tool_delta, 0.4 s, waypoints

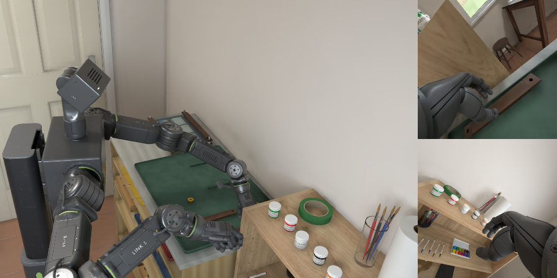R 102 842 825, 42 91 4, 90 -42 10, 29, tips 13 19 105, 20 60 105, 5 60 105, -8 34 55, -18 32 50. L 194 1103 1218, 0 100 0, -49 0 87, 28, tips 12 -19 104, 21 -60 106, 5 -60 105, -8 -34 55, -18 -32 50. Base. Camera 2000, 3 52 85, 100 -6 0

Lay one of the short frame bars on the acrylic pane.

R500500500500500500501t500500500i500500500m500500500r500501499l500500499 L500502530500500500501t500500500i500500500m500500500r500500500l500500500 B500500500
